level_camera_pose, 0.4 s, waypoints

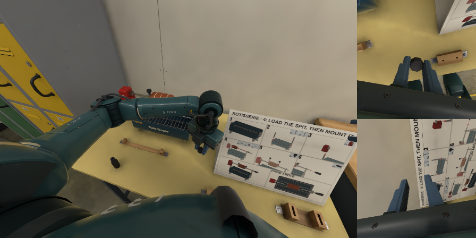R 428 232 200, 9 65 76, -7 76 -64, 30. L 85 423 275, 0 100 -1, 71 0 -70, 23. Base. Head 18 44. Camera 593, 0 69 72, 100 0 0
R607558300509565576493576436030 L521606319500600499571500430023 B500500500 E500500

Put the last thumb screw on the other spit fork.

L513593338500600500594500465000
